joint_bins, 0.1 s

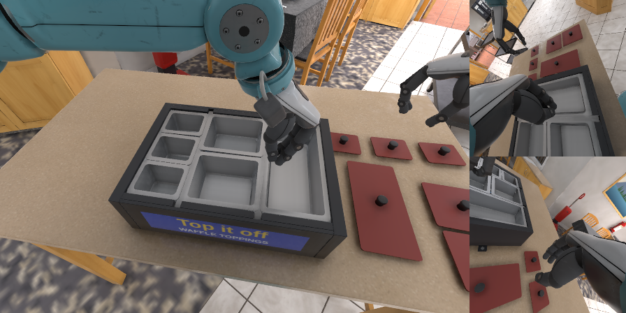R joints 123 77 -100 105 102 -62 -8, 517 -351 186, 0 0 -100, 82 58 0, 33, tips 14 23 125, 21 71 125, 4 71 125. L joints 117 11 -91 102 96 -67 25, 418 -69 177, -9 20 -97, -38 90 22, 0, tips 13 -43 122, 22 -50 125, 4 -51 125. Torso joints 221. Base. Head 0 50. Camera 181 -2 458, 64 0 -77, 0 -100 0

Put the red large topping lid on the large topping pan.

128 128 128 128 128 128 128 88 128 128 128 128 128 128 128 128 128 128 128 128 128 128 128 128 0 128 128 128 128 128 128 128 128 128 128 126 121 129 128 128
